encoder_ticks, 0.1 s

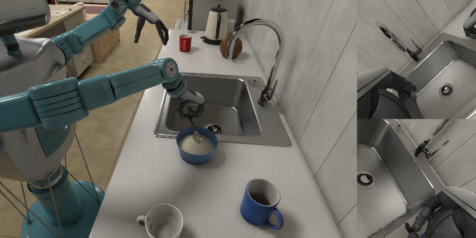R joints 122 7 -109 66 -89 56 -139, 656 1 80, -2 -4 -100, 93 36 -3, 0, tips 18 35 107, 20 53 108, 6 38 69. L joints 123 59 -64 113 87 -104 52, 473 277 249, 0 0 -100, -100 0 0, 96, tips 15 12 123, 21 -106 124, 4 -106 125. Torso joints 216. Camera 651 -619 560, -5 79 -61, 100 8 3
3433,2133,809,2801,1030,2688,467,0,18,35,107,20,53,108,6,38,69,3443,2720,1319,3335,3034,865,2637,96,15,12,123,21,-106,124,4,-106,125,216

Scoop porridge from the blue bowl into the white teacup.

3399,2182,848,2812,1067,2644,450,0,18,38,105,20,50,106,6,38,69,3443,2720,1319,3335,3034,864,2637,96,15,12,123,21,-106,124,4,-106,125,216
